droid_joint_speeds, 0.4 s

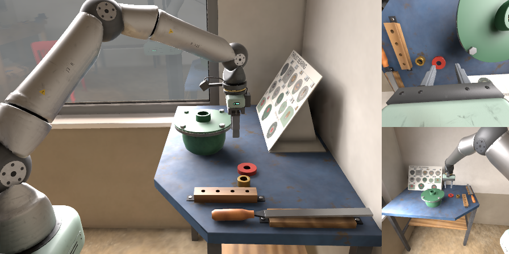R joints 29 47 -35 78 29 63 20, 441 -470 133, 2 -1 -100, 100 4 2, 47. Torso joints 518. Camera -461 -428 553, 91 9 -41, 8 -100 -5

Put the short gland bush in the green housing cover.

[0.28, -0.07, 0.10, 0.44, -0.02, -0.36, -0.64, 0.56, 0.000]
